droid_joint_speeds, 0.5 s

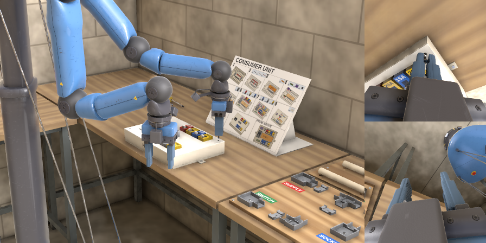R joints 35 -5 118 0 -113 75, 336 -394 142, 0 0 -100, -94 35 0, 54. L joints -26 34 54 0 -88 11, 574 -24 85, 0 0 -100, -26 -97 0, 8. Torso joints 775. Base. Camera 233 -1941 850, 10 93 -35, 99 -11 0

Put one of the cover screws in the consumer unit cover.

[0.00, 0.00, 0.00, 0.00, 0.00, 0.00, 0.43, 0.00, 0.00, -0.04, 0.00, 0.03, 0.00, 1.00, 0.000, 0.000, 0.000, 0.000]
